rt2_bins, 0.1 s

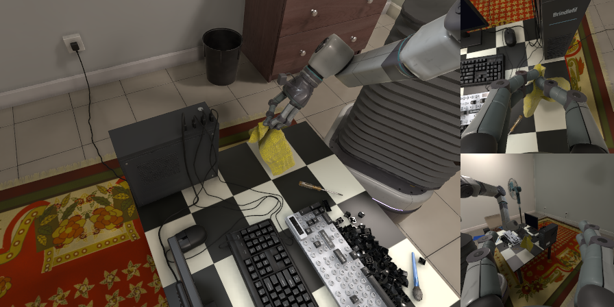R 650 -38 649, -28 96 -7, 96 29 3, 126, tips 0 -75 146, 12 74 147, -12 74 147. L 363 527 236, 33 55 -77, 74 -65 -15, 0, tips 0 6 142, 12 -5 146, -12 -7 145. Camera 170 1085 839, 29 -53 -80, -84 -54 5

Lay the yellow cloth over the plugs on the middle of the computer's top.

0 128 128 128 128 128 128 0 128 128 128 128 128 128 128 128 128 131 129 136 126 126 135 255 128 128 128 128 128 128 128 128 128
